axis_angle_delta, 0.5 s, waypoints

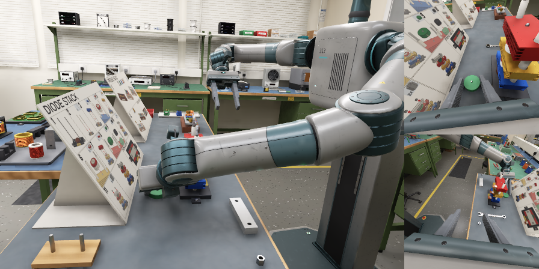R 476 -103 187, 7 76 -64, 100 -9 0, 68. L 765 192 19, 10 -78 -62, -99 -13 0, 48. Camera 820 830 365, -25 -93 -29, -97 24 5

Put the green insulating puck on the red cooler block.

right position: 0.0 0.0 0.0
left position: 0.1 0.0 1.1; gripper: 3.8
